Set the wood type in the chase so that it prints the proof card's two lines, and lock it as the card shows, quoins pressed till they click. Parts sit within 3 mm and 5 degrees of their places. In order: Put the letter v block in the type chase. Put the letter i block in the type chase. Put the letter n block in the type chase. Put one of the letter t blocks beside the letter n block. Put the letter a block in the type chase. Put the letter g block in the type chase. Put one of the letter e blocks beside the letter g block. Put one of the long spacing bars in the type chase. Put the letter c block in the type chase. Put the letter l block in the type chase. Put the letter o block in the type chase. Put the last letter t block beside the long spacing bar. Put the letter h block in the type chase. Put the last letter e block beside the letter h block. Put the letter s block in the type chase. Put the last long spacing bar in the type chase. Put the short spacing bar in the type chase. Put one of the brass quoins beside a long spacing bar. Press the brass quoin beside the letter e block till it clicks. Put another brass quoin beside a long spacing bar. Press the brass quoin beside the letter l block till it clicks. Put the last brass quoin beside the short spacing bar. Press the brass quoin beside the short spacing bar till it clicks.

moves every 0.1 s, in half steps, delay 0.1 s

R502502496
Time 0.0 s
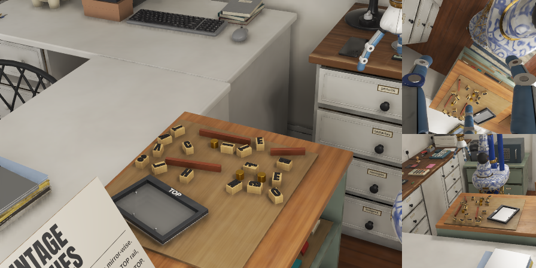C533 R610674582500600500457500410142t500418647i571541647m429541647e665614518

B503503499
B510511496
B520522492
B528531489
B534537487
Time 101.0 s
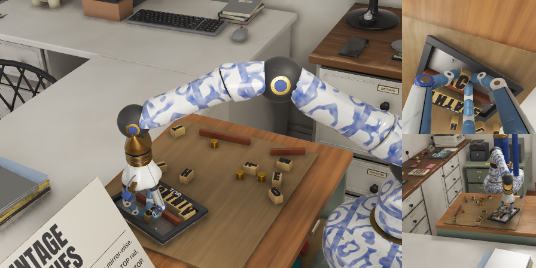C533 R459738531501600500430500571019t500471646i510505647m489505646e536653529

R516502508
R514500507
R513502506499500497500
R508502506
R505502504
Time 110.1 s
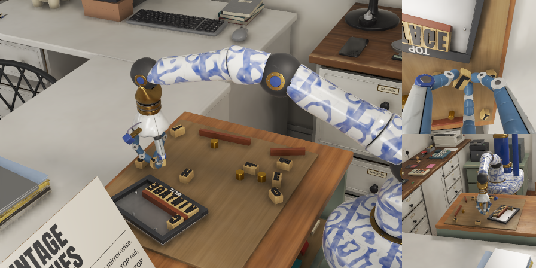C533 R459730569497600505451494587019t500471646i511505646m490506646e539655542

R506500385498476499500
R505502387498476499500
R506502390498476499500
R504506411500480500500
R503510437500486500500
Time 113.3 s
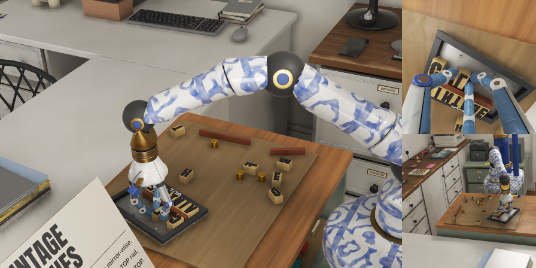C533 R461738532510599486431517571022t500467647i510506647m490506646e533662536

R519500489475500482500
R532502480
R532500480
R519502487
R507502494
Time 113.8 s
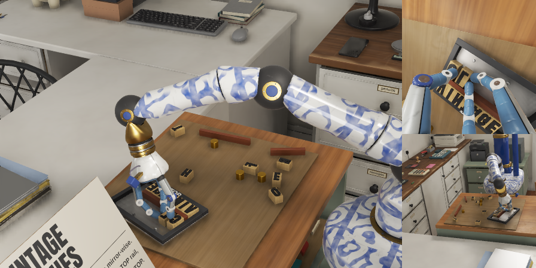C533 R467737528520594472434534567022t500467647i510506647m490506646e533662538

Rm500499501
R499500502i501499499m499498502
R496498505i501498498m498497501
R496498503i501499499
Rm500500499
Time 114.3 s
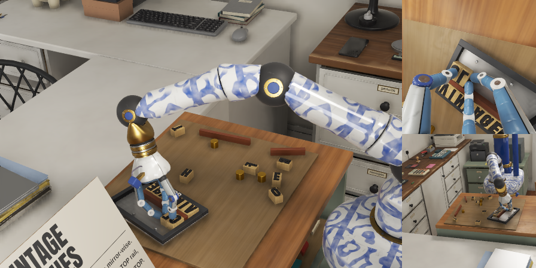C533 R467737528521594472434535567021t500467647i510505646m489505648e533662538

Ri500501501
Rm501501499
R500500500501500503500
R499486502509500509500m500501500
R504472502516498514500
R527476504511488514500
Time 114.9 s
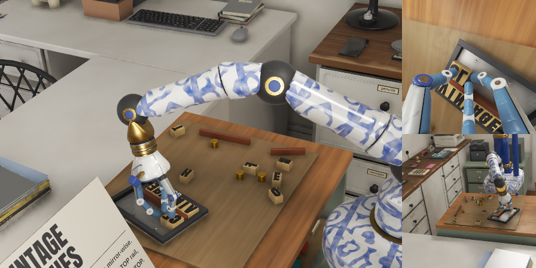C533 R467734529516596476433528568022t500467647i511506647m490505646e536655537

R552486511503474512500
R584492520502456514500e574420522
R607496522504444515500
R618498523504440515500
R619500523505438513500
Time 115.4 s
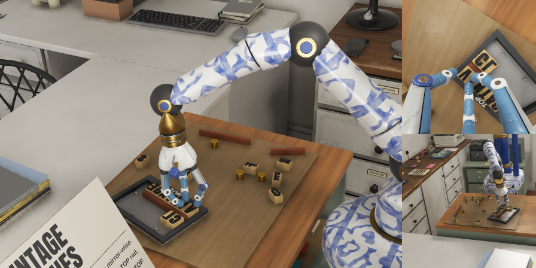C533 R487731533509599486409514540022t500467647i511506647m490506646e558634541

R619500523506438512500
R618500523506438510500
R617500524507438508500
R615500523508440506500
R593504518506450505500
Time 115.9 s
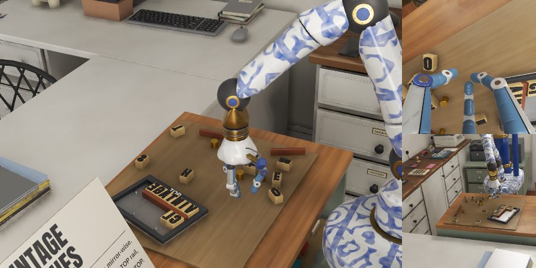C533 R520732541502600496401501483022t500467647i510506647m490506646e584618533

R565508513505464503500
R534508507504482500500
hold
hold
hold
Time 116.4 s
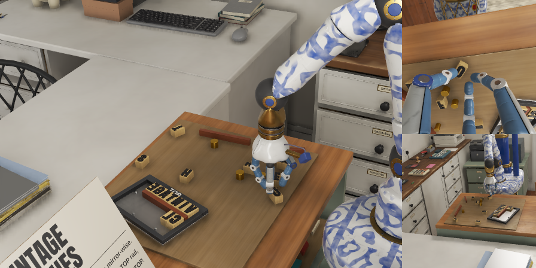C533 R532733543500600501408500462022t500467647i510506647m490506646e590616529

Rt500497500
Rt500496500
hold
Rt500498500
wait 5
R505518504500502500500
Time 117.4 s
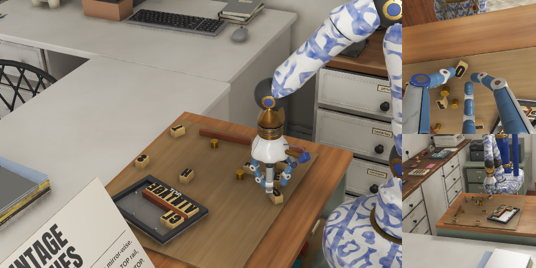C533 R532733543500600501408500462025t500463647i510506647m490506646e589616529

R508532506500506500500
R506534505
R504530502
R503522499
R502516501
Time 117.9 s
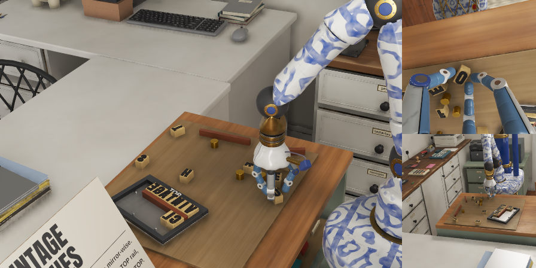C533 R533740544500600500407500464025t500463647i510506647m490506646e586618533

hold
hold
hold
Rt500509500
hold
hold
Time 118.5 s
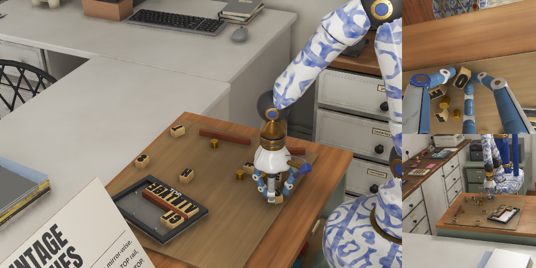C533 R533741545500600500407500464022t500467647i510506647m490506646e585618534

Rt500503500
Rt500504500
Rt500506499i499499499m500499500
Rt500507498i499498499
Ri499497499m501498500
Rt500506497i499496499m501497499
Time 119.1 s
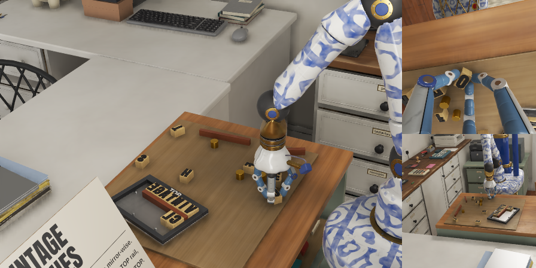C533 R533741545500600501407500464019t500472647i510507647m490507647e585618534

Rt500505497i499495499m501496499
Rt500504497i499494499m501495499
hold
R500500500
R500490500
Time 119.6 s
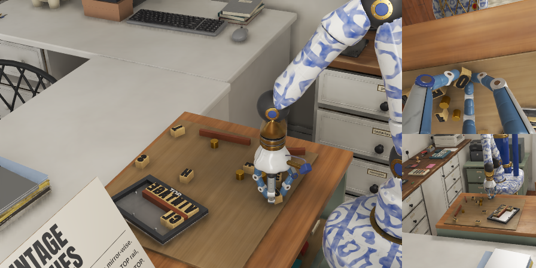C533 R533741545500600500407500464018t500471646i510505647m490505647e586618534

R500480500
R503468499
R496460498498502499500
R474464499498510499500
R448476498500522500500
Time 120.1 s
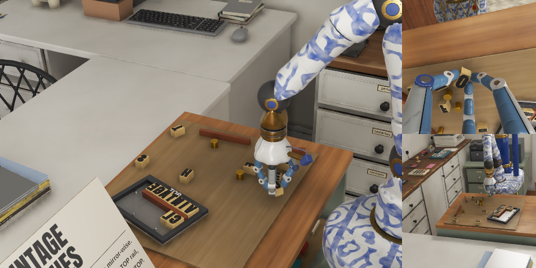C533 R533732544500600500406500466018t500471646i510505647m490505647e589616529

R418490495500536500500
R396500491500546500500
R385504490500548500500
R385504490502550501500
R386504488502550501500e421544518
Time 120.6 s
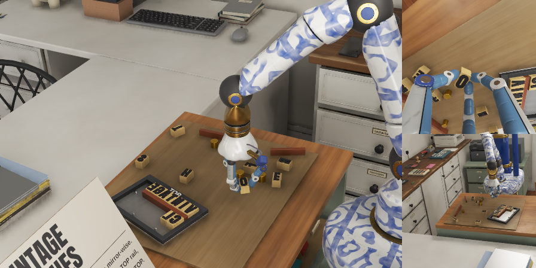C533 R507730542501600500400501504018t500471646i510505647m490505647e571624537

R384504487502550501500e419550512
R385504490501550503500
R385504490501550503500
R385504490502550501500
R388506489503548504500
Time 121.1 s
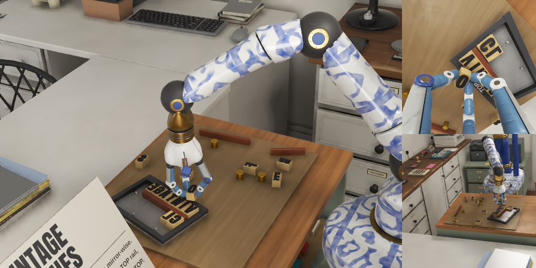C533 R476729538502600499413502549018t500471646i510505647m490505647e547641537

R409510492503540504500
R436510494501528503500
R466508497501514503500
hold
hold
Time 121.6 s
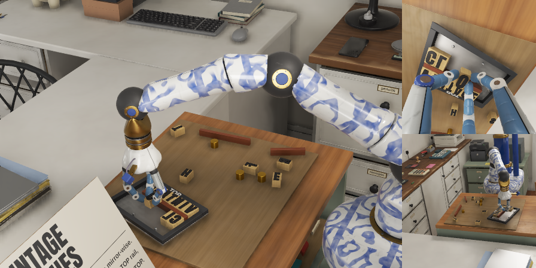C533 R457731536502600500430501571018t500471646i510505647m490505647e536654533

R499502502501500503500
hold
hold
R503514499506500507500
R506526496509500513500
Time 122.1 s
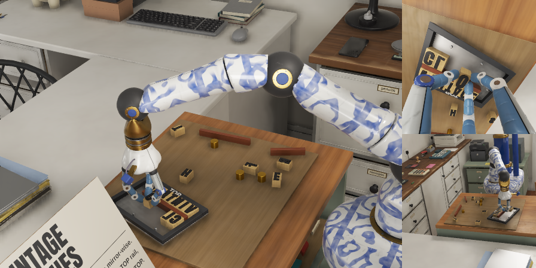C533 R457731536500600501430499571018t500471646i510505647m490505647e537652533

R506528496506500510500
R504528500
R501524503
R502514501
R500506500
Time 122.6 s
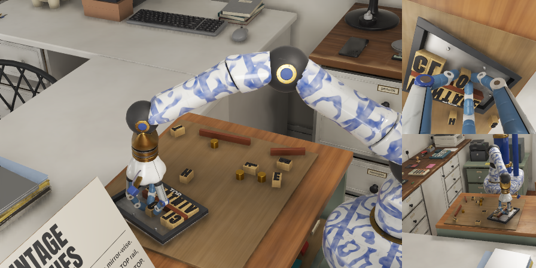C533 R458738536494600505430493571018t500471645i510505647m490505647e538650532

hold
hold
Rt500495500i500501499m500501499
Rt500492500i500502499
Rt500490500m499502499
Rt500495500m499501500
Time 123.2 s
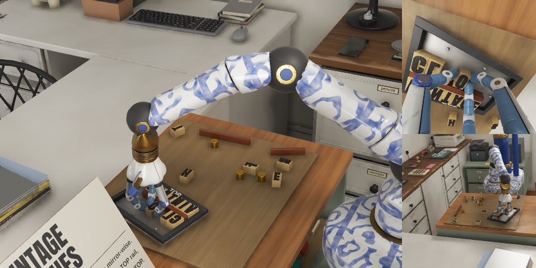C533 R458738536494600505430493571023t500465645i510506646m490506646e538650533

Rt500500501i500500501m500500501
Ri500499501
Rt500501501
hold
hold
R499488502
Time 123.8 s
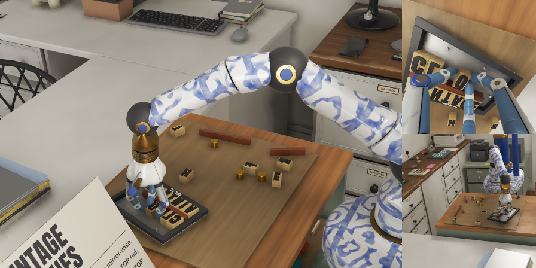C533 R458738536494600505430493571024t500463647i510506647m490506647e538650532

R498474504
R498472504
R496478505
R484488519504500502500
R473498534505500503500
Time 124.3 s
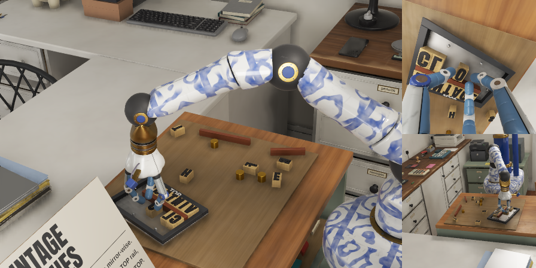C533 R457732538494600505430492571024t500463647i510506647m490506647e538650532

R469504538505500503500
R472510531505500504500
R483520516503500504500
R498526504
R508518493
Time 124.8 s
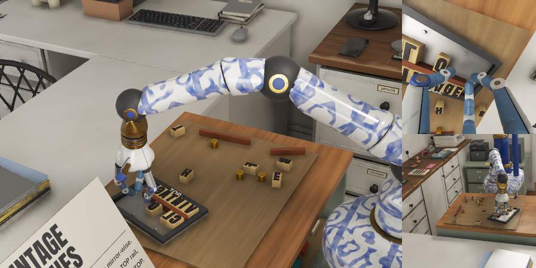C533 R450735545492599508430488571024t500463647i510506647m490506647e535657534

R516506485
R523502480
R528502478t500499500
R525502481
R515500487
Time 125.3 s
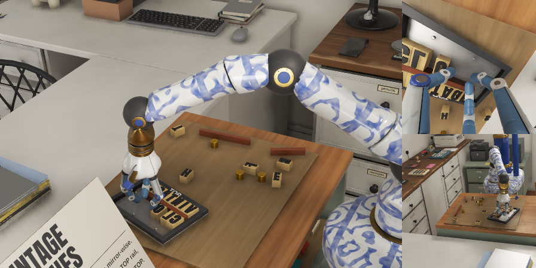C533 R456736541491599509430488570024t500463647i510506647m490506647e539649532

R507502494
R503502499
R498500504
R495498506
R496498505
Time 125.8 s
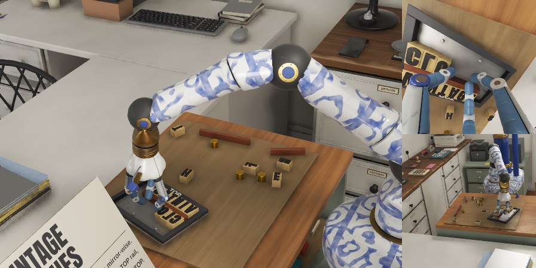C533 R457736540492599509430488571025t500462647i510506647m490506647e539649532

hold
hold
R499488502
R499478506500496500500
R504484524504478497500
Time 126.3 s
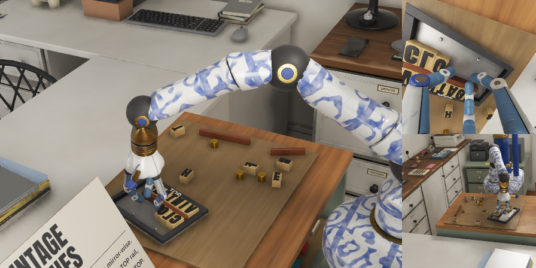C533 R456733541492599508430488570025t500462647i510506647m490506647e539649532

R511498547508452493500
R520504576512424488500e514506546
R525504596514402484500
R528502604513392482500
R528502604514390480500
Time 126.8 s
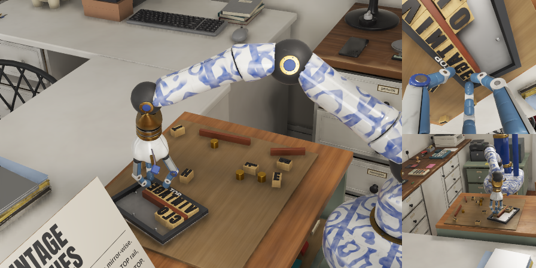C533 R461732559494599514401492511025t500462647i510506647m490506647e543650544

R528502604513392477500
R529504607514392476500
R529504607512390475500
R528502604510390474500
R528502604511392472500
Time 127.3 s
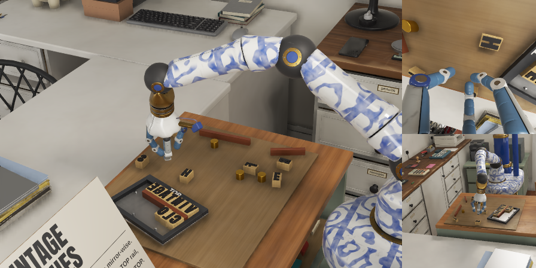C533 R468732589497598521442516420025t500462647i510506647m490506647e547656558

R528502604512394470500
R529502602511394468500
R527504601508396469500
R523514582507416472500
R516522556505442480500
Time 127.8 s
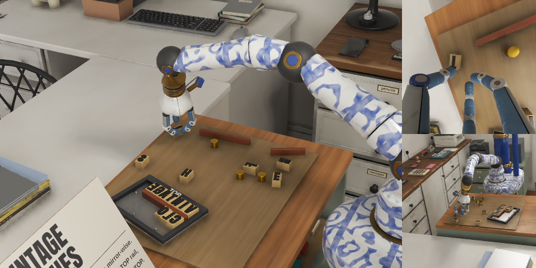C533 R476732618500596528539526412025t500462647i510506647m490506647e549666567

R506516529503468488500
R500508509
hold
R500502500502500501500
hold
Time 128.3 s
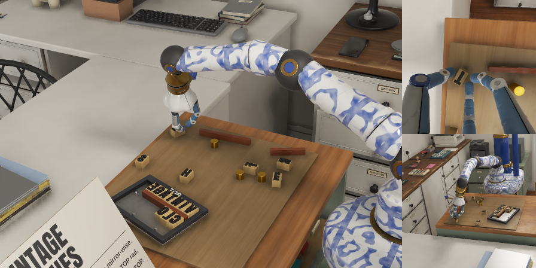C533 R477735623502595530558524422025t500462647i510506647m490506647e549669568

hold
R494512499
R489522499500498500500
R491528500
R497528501
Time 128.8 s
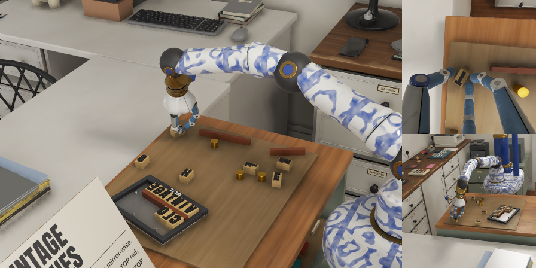C533 R476738623501595531559524423025t500462647i510506647m490506647e547672568

R499522502
R498512504
R499506502
Rm499499500
Rm498499500
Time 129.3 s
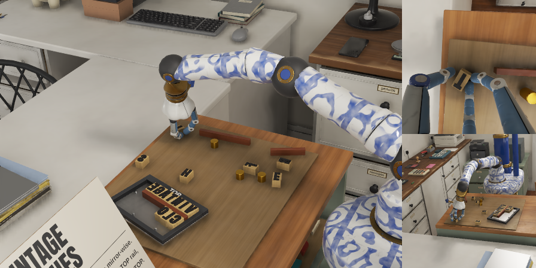C533 R475742624501595531559524423024t500462647i510506647m491506646e547674568

Rm496499500
Rt500509500m495499501
hold
Rm496500503
Rt500505500m496501503
Rt500507499
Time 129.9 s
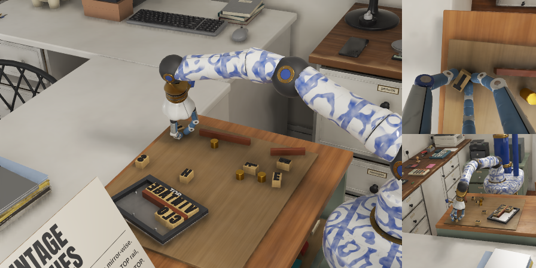C533 R475741624501595531559524423020t500469647i510506647m490505646e547674568

Rt500509498i500499499m496502503
Rt500509498
Rt500509497i501497498
Ri501496498m497502501
Rt500507496i500495498
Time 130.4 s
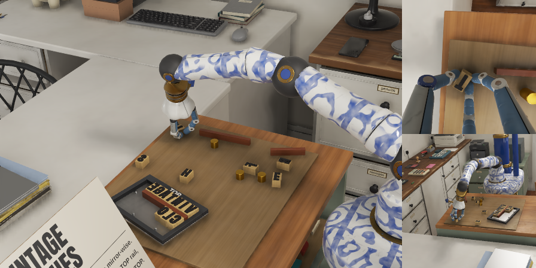C533 R475741624501595531559524423019t500473647i510507646m490506647e547674568

hold
hold
hold
R501494498
R501480498
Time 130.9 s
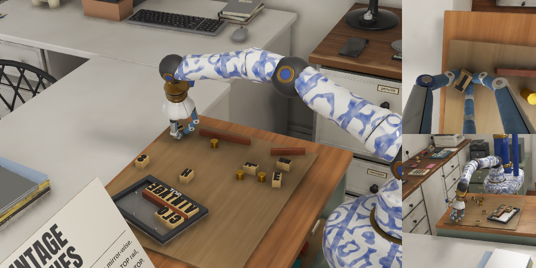C533 R475741624501595531559524423019t500473646i511507646m490507647e547673568

R500466500t500498502i499499501m501497499
R499460497499504502500t500496503i497497502m504494497
R492466474495526506500t500496503i495495500m505492495
R484476446490552513500t500499502i495495500m506492495
R476490420486578520500t500503499i496496498e487488485
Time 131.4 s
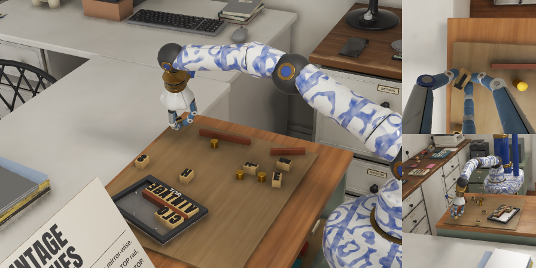C533 R474732620501596528547524415018t500468649i509504647m491503645e545670565

R473498403483598523500t500508497i499499498m501499500
R470502395481606517500t500511494i505504499m498503502
R469502392480608515500t500511494i506505500m495507504
R469502392480610510500t500511494i507504500m493507505
R470502395480610506500i506501499m492504504
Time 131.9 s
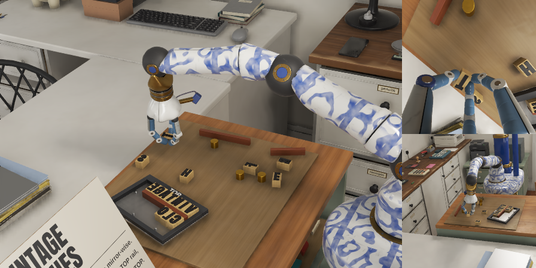C533 R466731592502600509454509412020t500474645i511509647m490509647e541668558

R468504394479608501500
R469504392479610497500
R469502392480610491500
R467502392478610485500t500492505
R469506392480606482500t500489506m500498499
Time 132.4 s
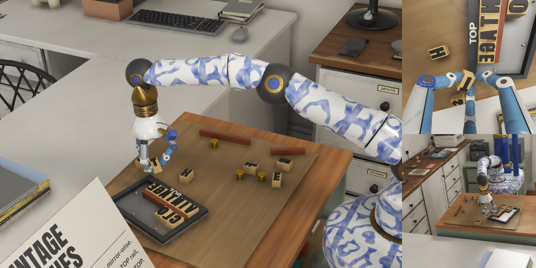C533 R458731561504599487400503496026t500478643i517512646m484513650e533672547

R471506398481602480500t500489506i499497500m501497499
R475508413483588481500t500496502
R480512435488566483500t500502499i499499500
R490510469494532490500t500505498
R498504490t500504498
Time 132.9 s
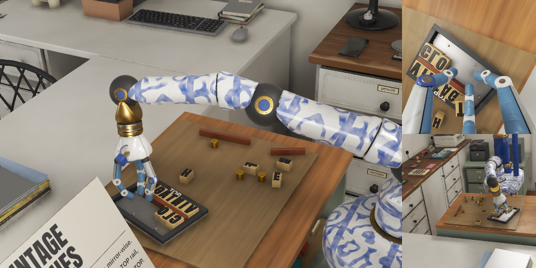C533 R451732538504595471428523566029t500468648i516508646m484510649e528677540

hold
R500502500500500500500
R500492500
R502480501
R503470499
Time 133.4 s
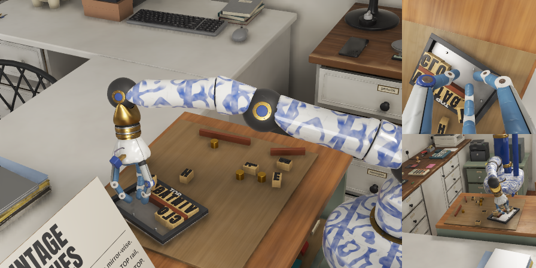C533 R451731538504595470429524567027t500472647i516508646m484510649e528678539

R503468499
R502478510505488504500
R506490525514470509500
R511498543524448514500
R516500559532430517500
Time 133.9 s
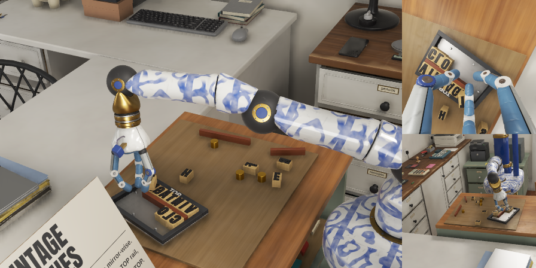C533 R452725542504597477419516556027t500472647i516508646m484510649e529672539

R517498557531432515500
R511498543525446508500
R506500525514468502500
hold
hold
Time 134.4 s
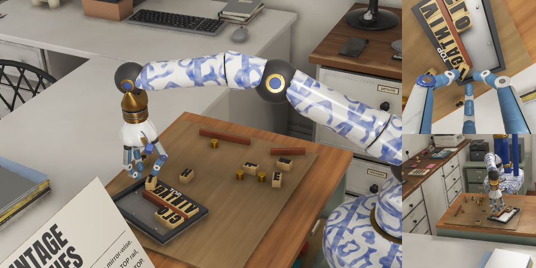C533 R455724554500600499401500513027t500472647i516508646m484510649e535661541

hold
R500502500502500501500
R500502500t500495500i496499501m500499498
Rt500491500i494498501m505496497
hold
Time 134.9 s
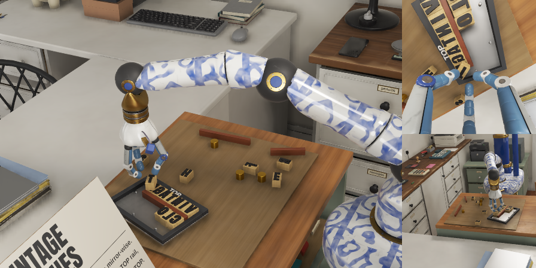C533 R455724554500600500401500513027t500467647i513508647m486508648e535661541

hold
hold
hold
Rm501500500
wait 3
R503514499
R503526499
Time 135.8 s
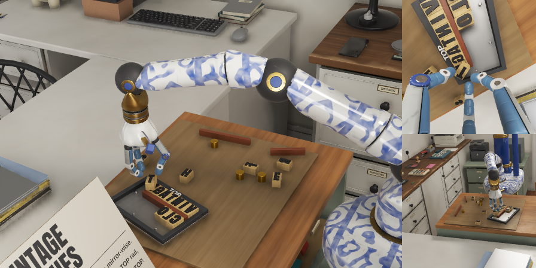C533 R455725554500600500401500513025t500463647i510506647m490506647e535661541

R500530500
R500530500
R503522499
R504514500
hold
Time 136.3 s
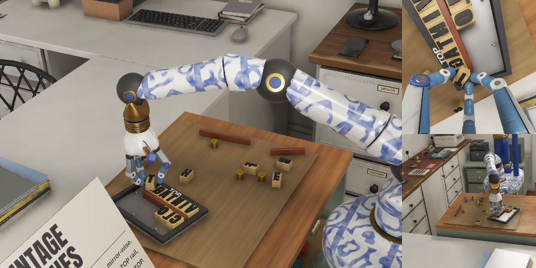C533 R455732554500600500401500513025t500463647i510506647m490506647e535661542

R502504501
hold
hold
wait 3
Rt500509500
hold
